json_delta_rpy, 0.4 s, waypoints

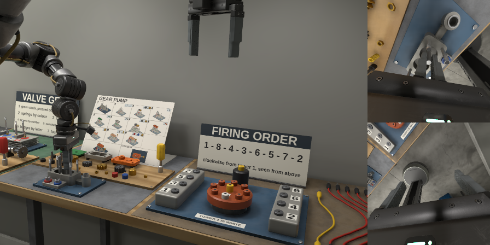R 499 -389 486, 0 0 -100, 0 -100 0, 110. L 398 242 63, 0 0 -100, -66 -75 0, 11. Camera 36 -891 484, 60 77 -22, 79 -61 3

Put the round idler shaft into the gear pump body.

{"right": {"position": {"x": -0.3, "y": -0.3, "z": -0.9}}, "left": {"position": {"x": -0.1, "y": 0.1, "z": -4.0}, "rotation": {"roll": 0.1, "pitch": -0.2, "yaw": 0.9}, "grip": 0.00}}
